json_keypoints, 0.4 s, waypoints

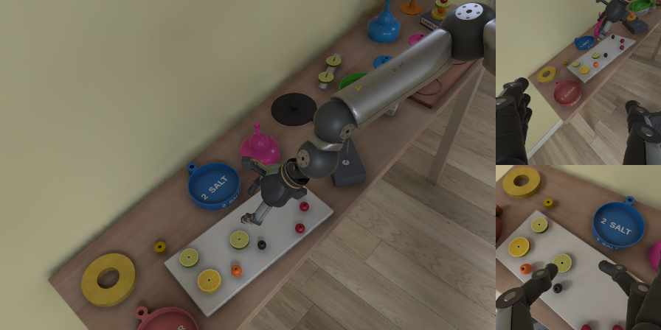R 638 -29 979, 55 27 -79, 48 -88 2, 56, tips 0 -38 145, 23 102 129, 0 36 147, -23 102 129. L 409 344 1122, 66 -54 -52, -74 -59 -32, 126, tips 0 76 145, 23 -74 147, 0 -74 147, -23 -74 147. Base. Camera 240 362 1816, 44 -44 -78, -78 -62 -9
{"right": {"points": [572.3, -61.5, 1073.4, 620.2, 4.8, 977.8, 656.2, -61.8, 979.6], "thumb": [0.0, -37.5, 145.0], "index": [23.0, 102.3, 129.2], "middle": [0.0, 35.8, 146.8], "ring": [-23.0, 102.4, 129.0]}, "left": {"points": [330.0, 409.6, 1183.7, 355.3, 301.3, 1097.8, 463.3, 387.6, 1145.2], "thumb": [0.0, 75.8, 144.9], "index": [23.0, -74.1, 146.5], "middle": [0.0, -74.1, 146.5], "ring": [-23.0, -74.1, 146.5]}, "base": [0.0, 0.0, 0.000]}

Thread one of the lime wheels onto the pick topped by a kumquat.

{"right": {"points": [575.6, -21.3, 1028.9, 620.6, 48.2, 934.1, 660.9, -16.1, 936.5], "thumb": [0.0, -38.0, 145.0], "index": [23.0, 102.4, 129.1], "middle": [0.0, 36.2, 146.9], "ring": [-23.0, 102.2, 129.2]}, "left": {"points": [330.0, 409.7, 1183.6, 355.3, 301.4, 1097.8, 463.3, 387.7, 1145.1]}, "base": [0.0, 0.1, 0.000]}
